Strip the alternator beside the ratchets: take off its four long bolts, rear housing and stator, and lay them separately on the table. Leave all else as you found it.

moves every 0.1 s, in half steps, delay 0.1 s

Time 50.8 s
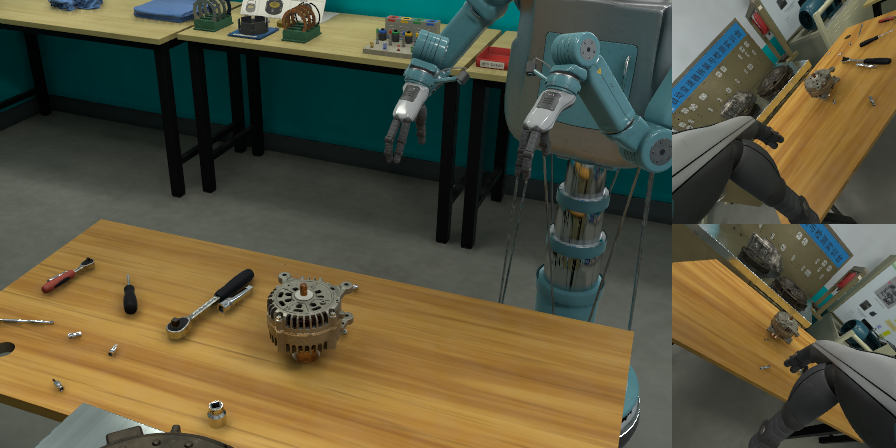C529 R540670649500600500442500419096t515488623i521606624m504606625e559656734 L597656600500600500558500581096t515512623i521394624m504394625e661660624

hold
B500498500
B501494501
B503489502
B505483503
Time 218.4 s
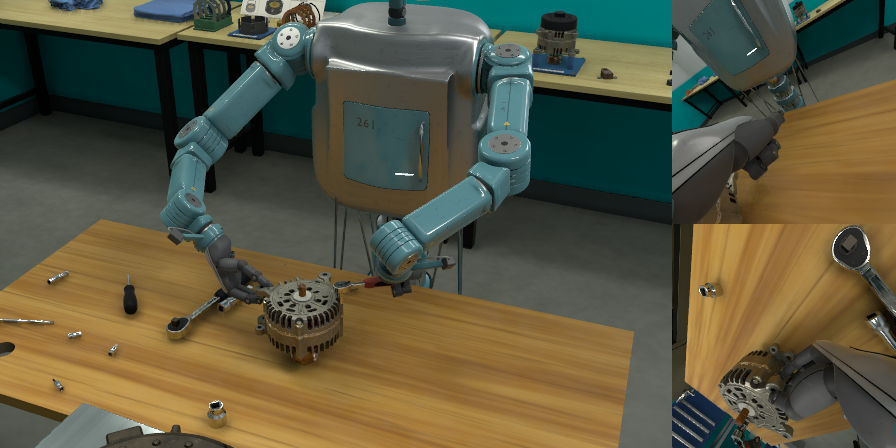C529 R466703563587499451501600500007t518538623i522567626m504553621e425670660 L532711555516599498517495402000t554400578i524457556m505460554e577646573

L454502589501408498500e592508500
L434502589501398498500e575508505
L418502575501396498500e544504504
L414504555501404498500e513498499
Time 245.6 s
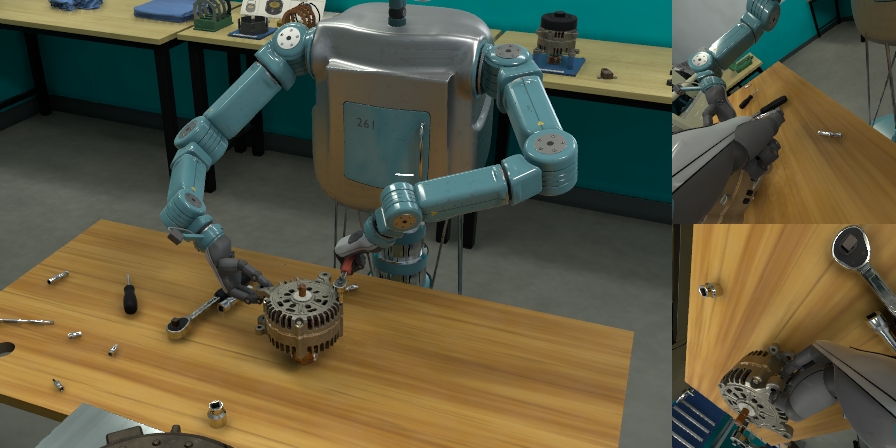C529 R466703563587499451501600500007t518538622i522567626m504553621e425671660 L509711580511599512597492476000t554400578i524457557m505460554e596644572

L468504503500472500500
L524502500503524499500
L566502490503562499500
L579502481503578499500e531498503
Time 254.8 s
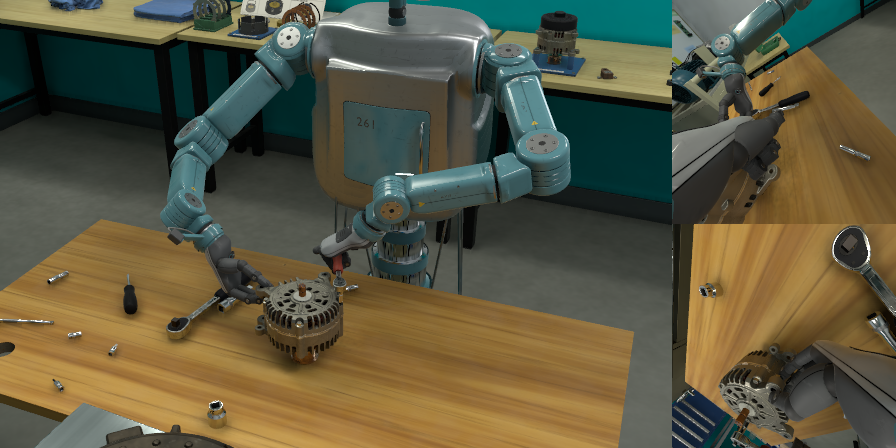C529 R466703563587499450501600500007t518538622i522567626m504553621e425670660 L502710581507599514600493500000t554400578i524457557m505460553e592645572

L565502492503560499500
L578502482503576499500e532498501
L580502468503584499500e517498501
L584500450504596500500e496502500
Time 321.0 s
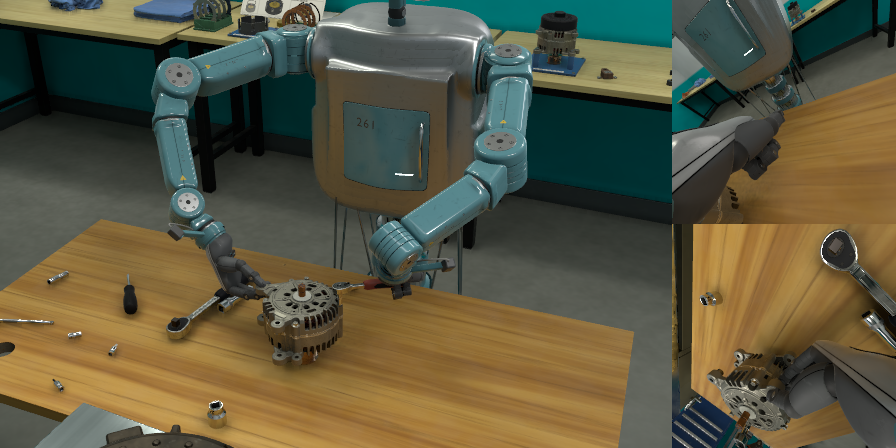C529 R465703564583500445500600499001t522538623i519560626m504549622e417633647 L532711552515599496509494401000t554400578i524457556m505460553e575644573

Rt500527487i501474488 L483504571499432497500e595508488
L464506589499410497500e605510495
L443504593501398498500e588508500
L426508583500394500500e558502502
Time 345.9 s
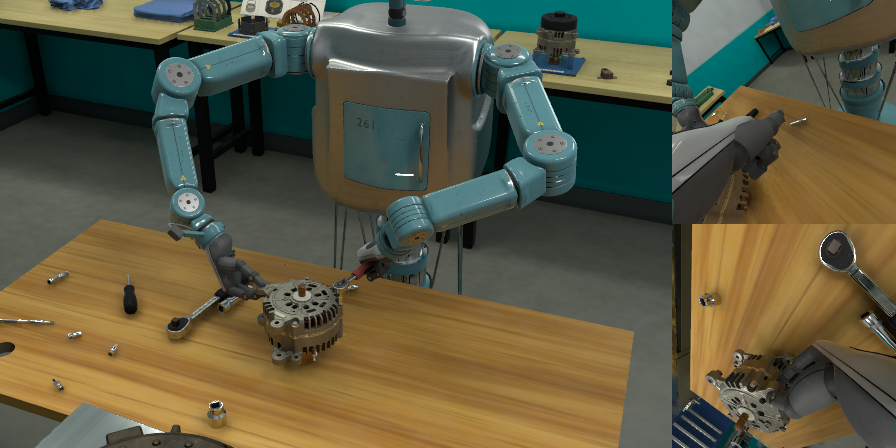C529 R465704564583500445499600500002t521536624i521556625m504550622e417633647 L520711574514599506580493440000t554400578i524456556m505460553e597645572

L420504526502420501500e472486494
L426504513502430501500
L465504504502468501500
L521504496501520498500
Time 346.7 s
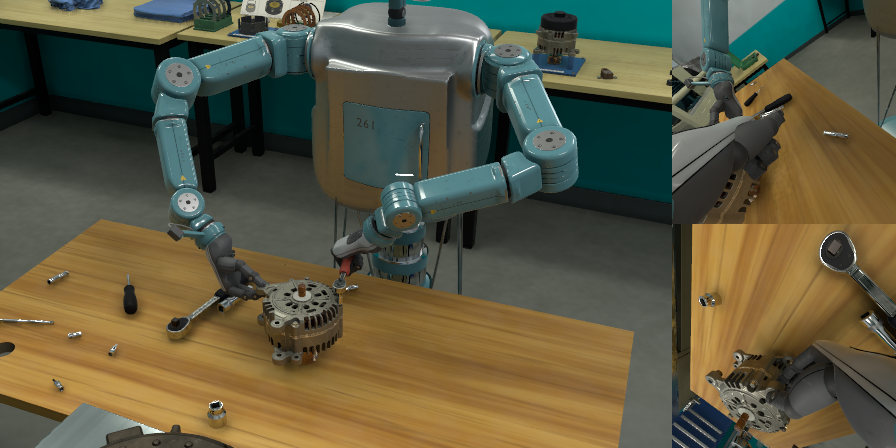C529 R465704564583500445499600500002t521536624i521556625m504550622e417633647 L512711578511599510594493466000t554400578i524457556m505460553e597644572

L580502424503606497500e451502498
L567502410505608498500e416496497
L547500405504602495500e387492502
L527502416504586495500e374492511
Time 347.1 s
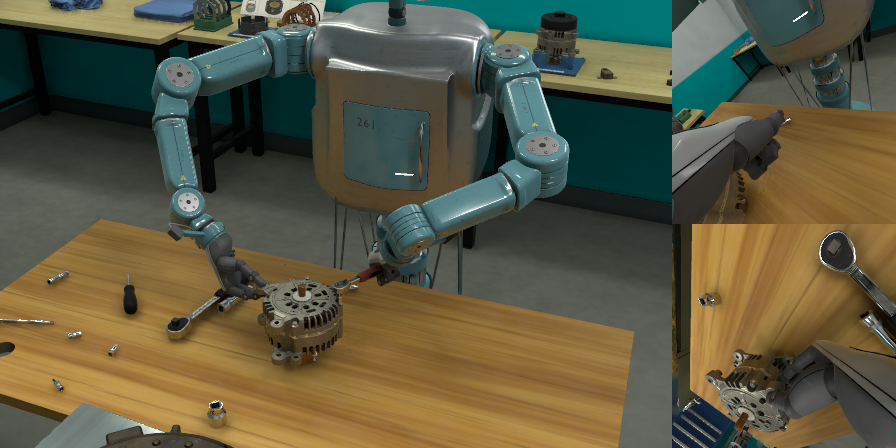C529 R465704564583500445499600500002t521536624i521556625m504550622e417633647 L529711564515599501548493413000t554400578i524457556m505460553e590646572

L510502443503558497500e397494515
L500502496502506496500e483500503
L489502548500456496500e563506491
L475504581499422497500e601512490
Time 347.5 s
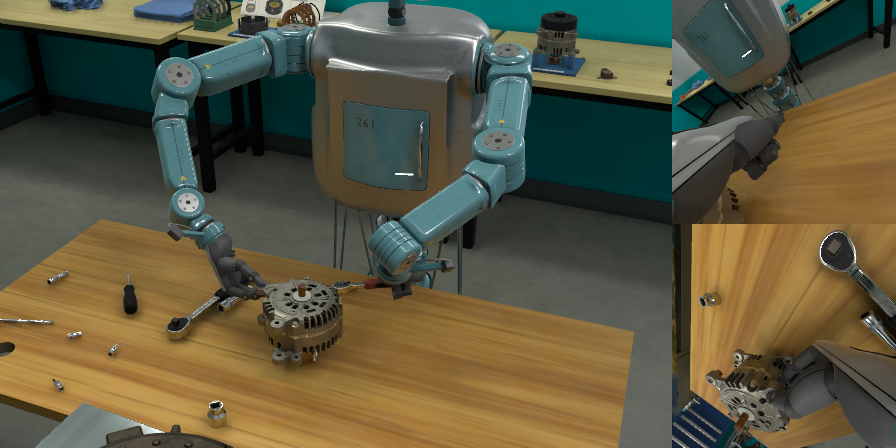C529 R465704564583500445499600500002t521536624i521556625m504550622e417633647 L532711553514599496513494401000t554400578i524457556m505460553e576644573

L456502592501404498500e597510498
L436504588501396498500e574508502
L423504575503396499500e542504504
L417506557502404501500e513498501
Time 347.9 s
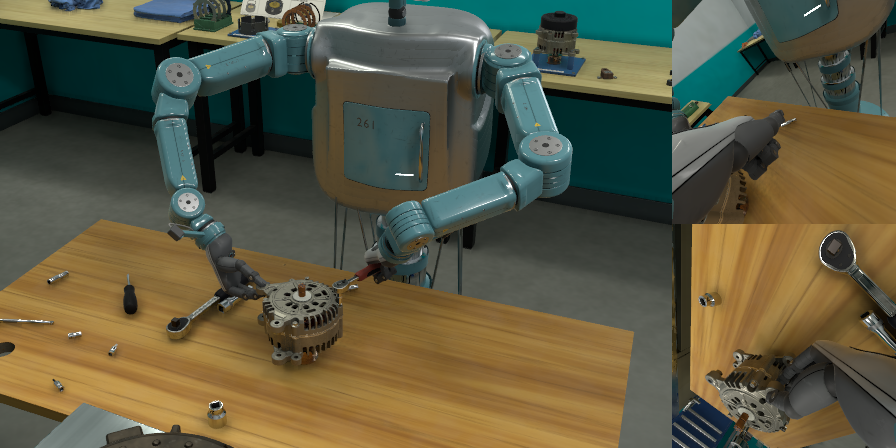C529 R465704564583500445499600500002t521536624i521556625m504550622e417633647 L524711571515599504569492428000t554400578i524457556m505460553e595646572

L417506539502412501500
L421506524502422501500
L432506511502434501500
L477506503500478500500
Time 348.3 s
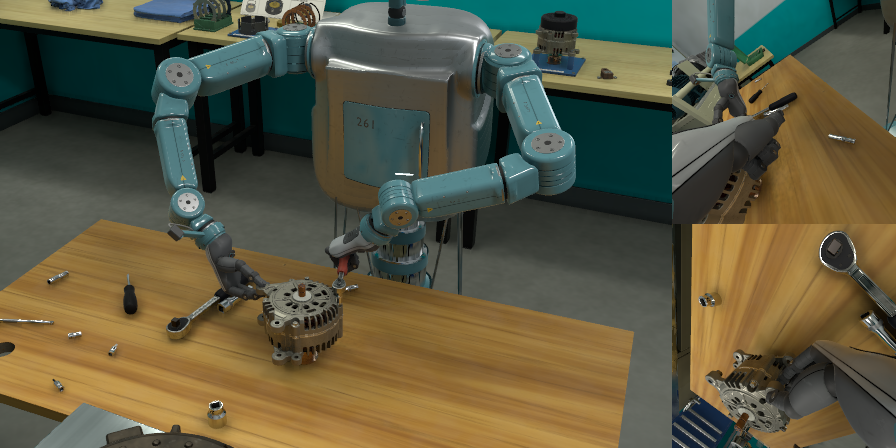C529 R465704564583500444499600500002t521536624i521556625m504550622e417633647 L506711580508599512599493486000t554400578i524457556m505460553e595644572

Ri499478489 L530506496500528500500
L567506486501564498500
L582504473502580496500e525524507
L586504460503590497500e508524506
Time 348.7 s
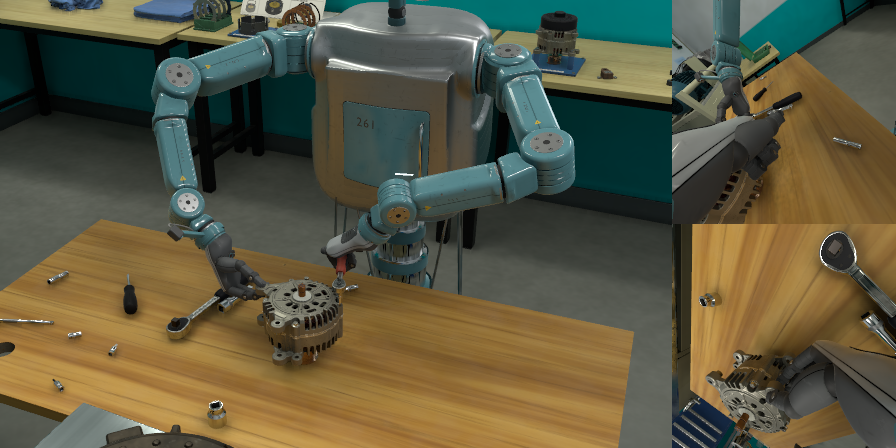C529 R465704564583500445499600500002t522536624i521556625m504550622e417633647 L509711580509599511597494478000t554400578i524457556m505460553e596644572

L586504440503600497500e478512501
L579504422503606497500e443498496
L563506408503608497500e408492496
L544504406504600495500e383484502
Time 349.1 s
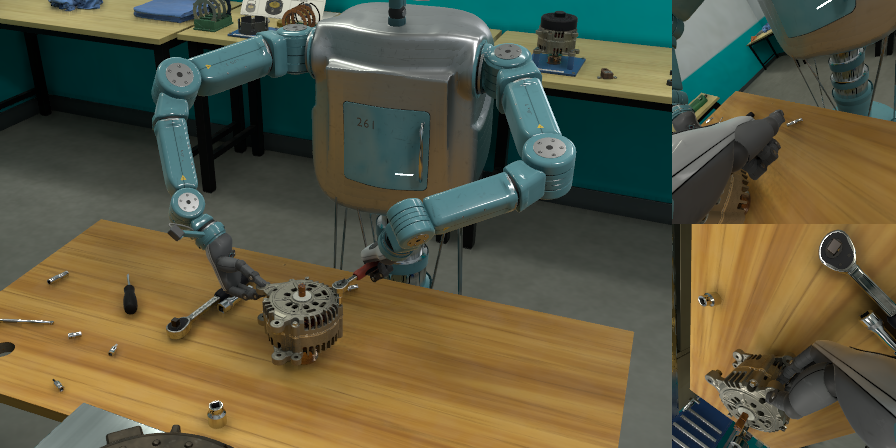C529 R465704564583500445499600500002t522536624i521556625m504550622e417633647 L526710568515599503561493421000t554400578i524457556m505460553e594647573

L526504417504584495500e371486510
L511502450502550495500
L499504508500494496500
L487506558499446497500
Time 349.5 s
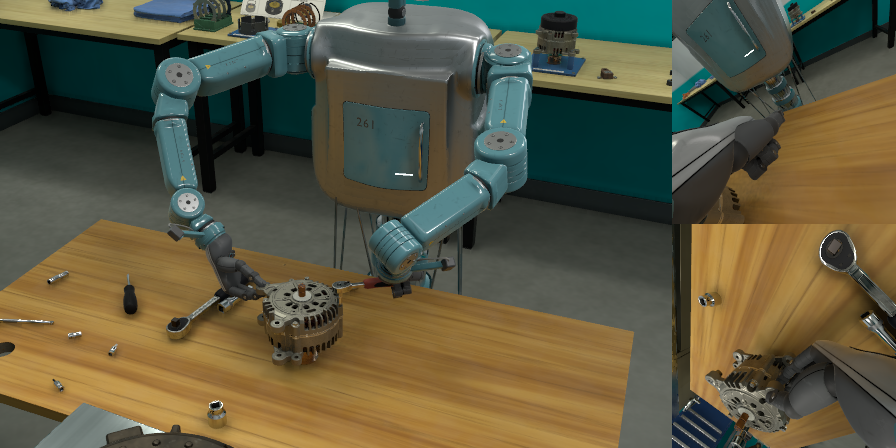C529 R465704564583500445500600500002t522536624i521556625m504549622e417633647 L532710552515599496510495401000t554400578i524457556m505460553e574644574

L470506585498416499500
L453506591501402498500
L435506587501396498500
L422508572501398498500
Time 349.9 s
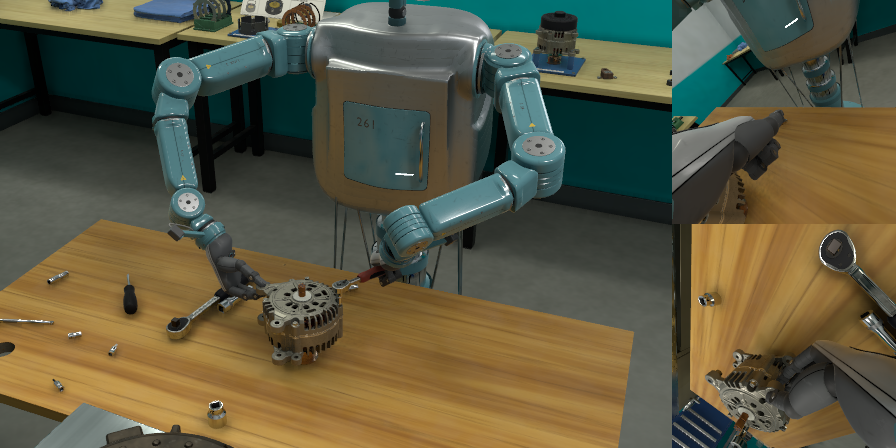C529 R465704564583500445499600500002t522536624i521556625m504549622e417633647 L527710567515599502558493419000t554400578i524457556m505460553e593646572

L414508554502404501500e509498500
L416508535502412501500
L424510518500424500500
Ri498479490m500499499 L441508509500444500500
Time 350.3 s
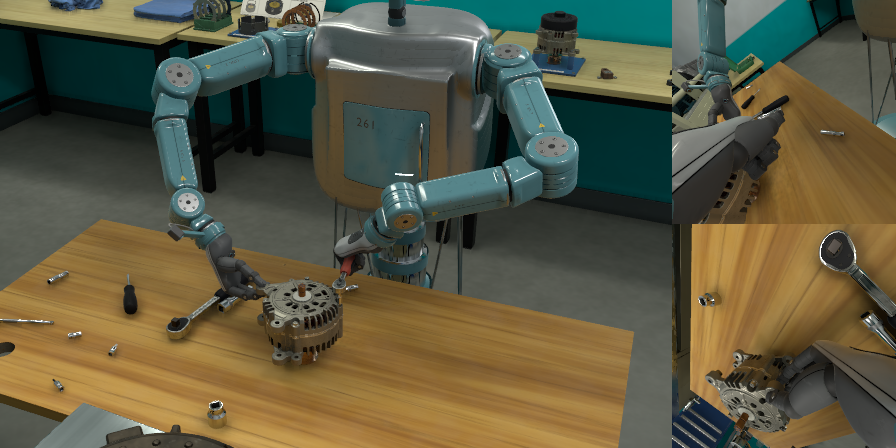C529 R465704564583500445499600500002t522536624i521556625m504549622e417633647 L509710579509599511597493476000t554400578i524457556m505460553e597646573

L493508501500492500500
L546508495501542498500
Rt499528487 L578508482502572496500
L584506470503584497500
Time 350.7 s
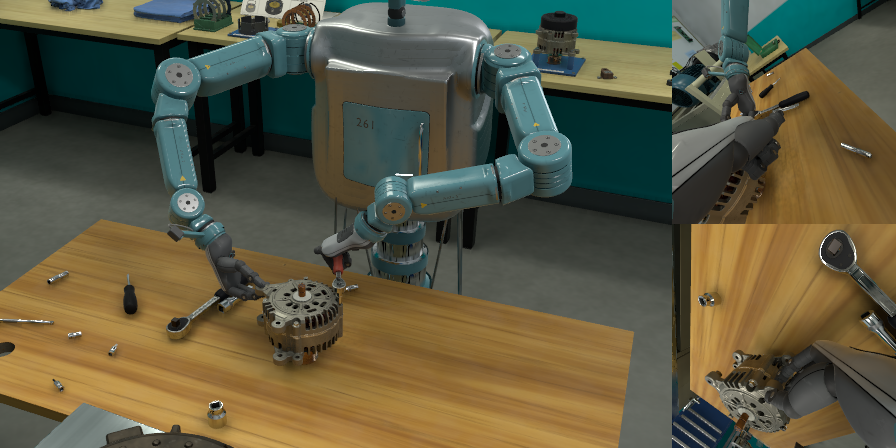C529 R465704564583500445500600500002t523536624i524556625m504549621e417633647 L506710580508599511599494487000t554400578i524457556m505460553e596646572

L585506453503592497500
L585506433503602497500
L574506417503606497500e432494496
L558504405504606495500e396488497
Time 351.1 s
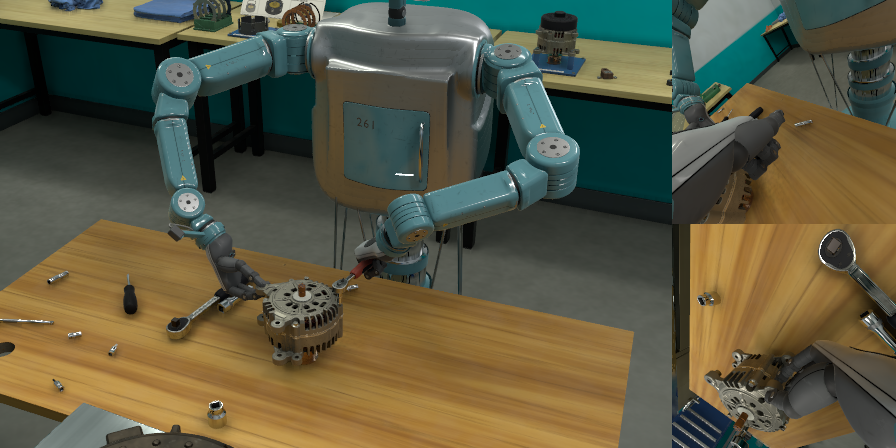C529 R465704564583500445500600500002t523536624i524556625m504549621e417633647 L523710571514599504571493430000t554400578i524457556m505460553e596647573

L538504410502594495500e378488502
L519504423502578495500
L506502468502534496500
L496502523500480496500
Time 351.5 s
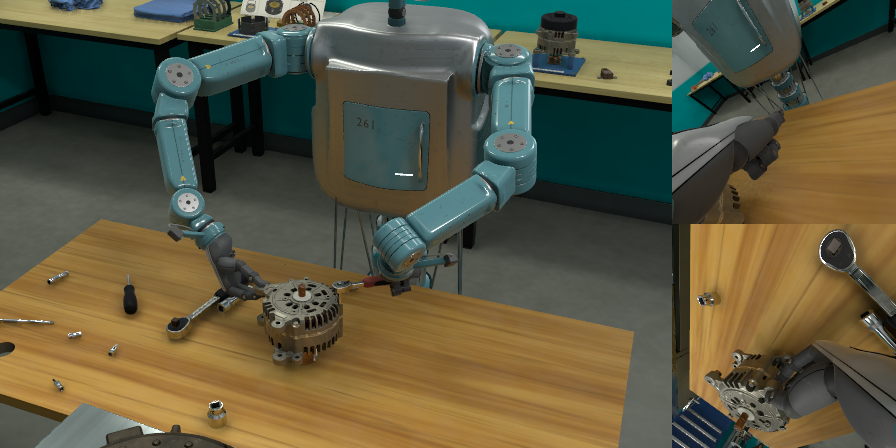C529 R465704564583500445500600500002t523536624i524556625m504549621e417633647 L532711553514599496513494401000t554400578i524457556m505460553e576645573

L483504567499436497500
L464504589499410497500e603510496
L445504594501398498500e588508500
L430506583501396498500e560504503
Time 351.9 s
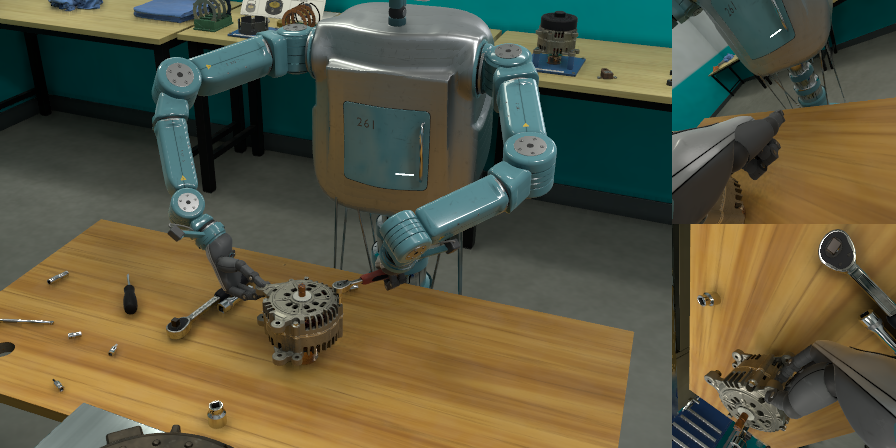C529 R465704564583500445500600500002t523536624i524556625m504549621e417633647 L529710564515599500547493412000t554400578i524456556m505460553e590646572

L420506565502400501500e528502502
L416506546502408501500e500496500
L419506529502418501500e476492496
L423508516500426500500
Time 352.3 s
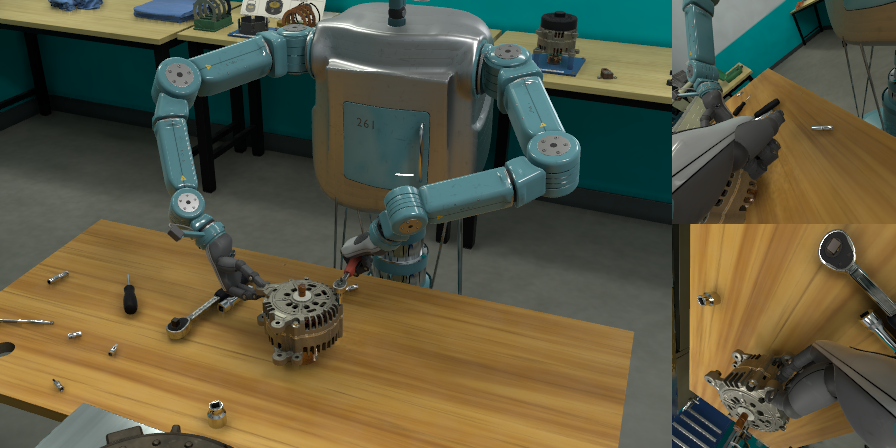C529 R465704564583500445500600500002t523536624i524556625m504549621e417633647 L512711578511599509593493465000t554400578i524456556m505460553e598646573

L449506506501452498500
L505508498501504498500
L554508492501550498500
L579506481502574496500
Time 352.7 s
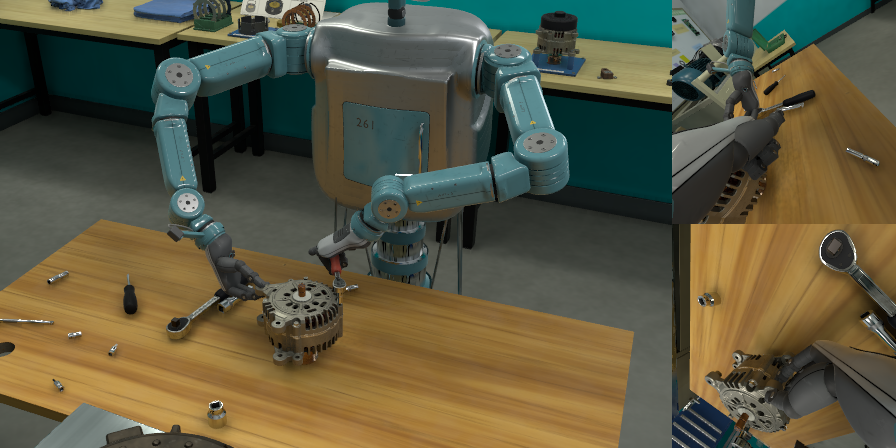C529 R465704564583500445500600500002t523536624i524556625m504549621e417633647 L503711581507599512600494495000t554400578i524456556m505460553e594644572

L584504465503586497500
L587504449503596497500
L582504429503604497500
L571502416504606495500e424492494
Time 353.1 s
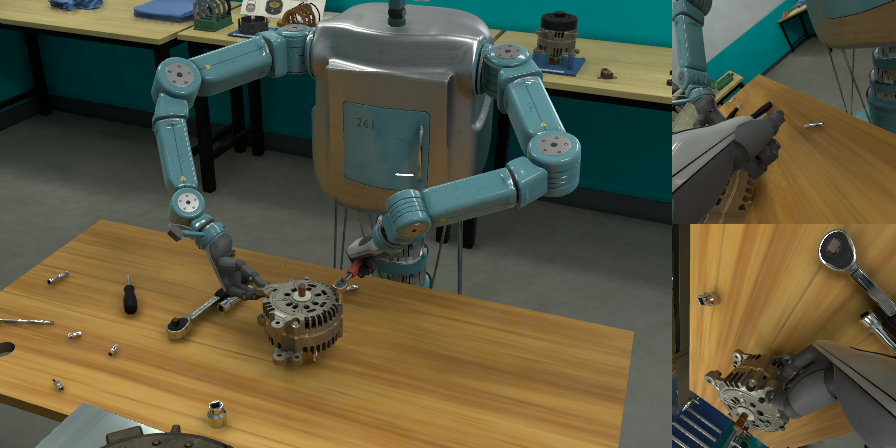C529 R465704564583500445500600500002t523536624i524556625m504549621e417633647 L520711574513599506581493441000t554400578i524456556m505460553e598646573

L553502406504604495500e390484496
L532500409504592495500e374486507
L515500423504576495500e370494521
L504498456502546495500e406498519
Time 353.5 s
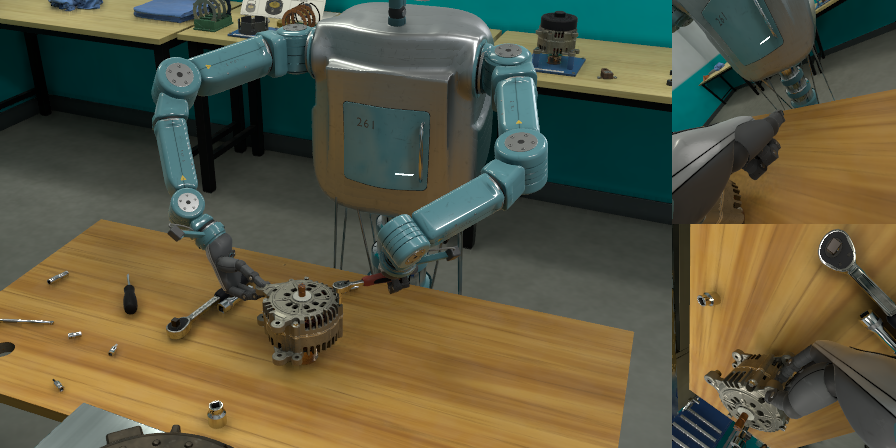C529 R465704564583500445500600500002t523536624i524556625m504549621e417633647 L532711556514599497522494403000t554400578i524457556m505460553e580644572

L500498485e455498513
Le482500505
L500502500501502498500
hold
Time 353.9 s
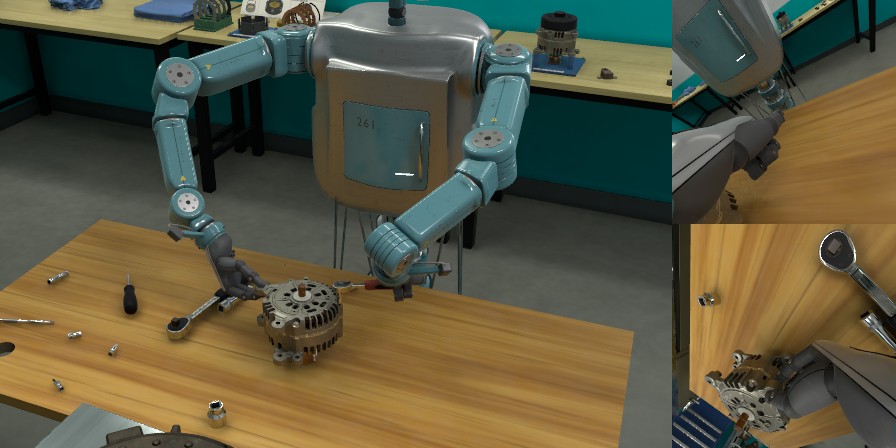C529 R465704564583500445500600500002t523536624i524556625m504549621e417633647 L533711550515599495503494400000t554400578i524457556m505460553e570644575

hold
L496500529502474496500
L489502559501444498500
L476500583501420498500e608502485
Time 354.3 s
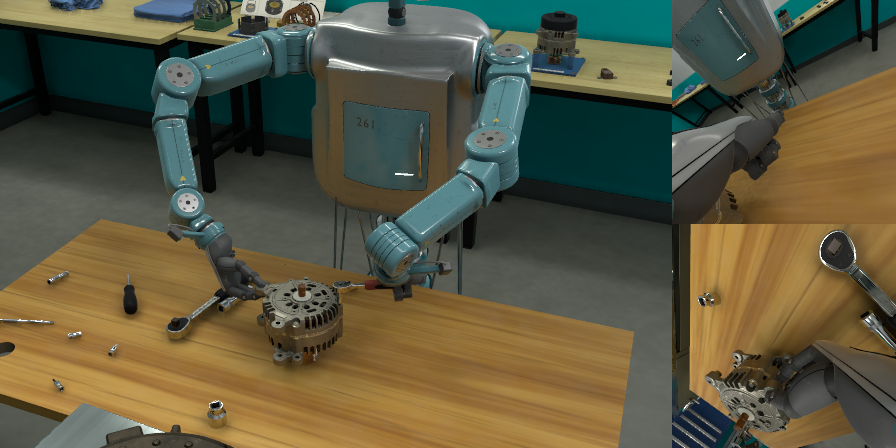C529 R465704564583500445500600500002t523536624i524556625m504549621e417633647 L533711552515599495509494401000t554400578i524457556m505460553e574644574

L459502591501406498500e597500493
L440502589501398498500e577500500
L424502577503396499500e547500503
L416504559502402501500e515494500
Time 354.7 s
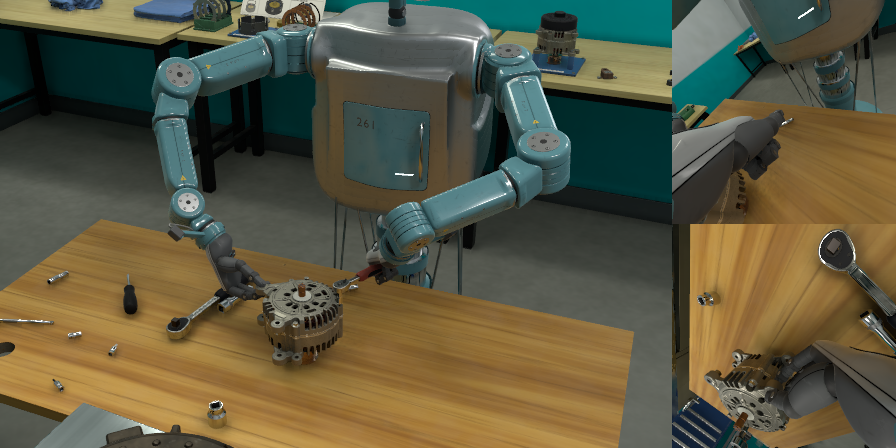C529 R465704564583500445500600500002t523536624i524556625m504549621e417633647 L525711570515599503567492426000t554400578i524456556m505460553e595644572

L414504540502410501500e486488496
Rt500528487 L419504525502420501500e468484494
L427504511502430501500e457484494
L463504503502466501500e475490497
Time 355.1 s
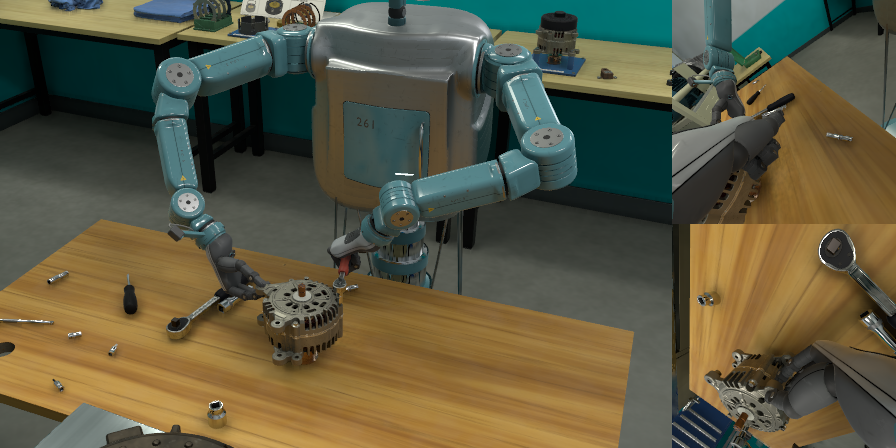C529 R465704564583500445500600500002t523536624i524556625m504549621e417633647 L507711580509599511598493483000t554400578i524456556m505460553e594641571

L521504496501520498500e509502500
L565504487502560496500e532520506
L581502477503578497500e535536509
L585502462503588497500e514532508
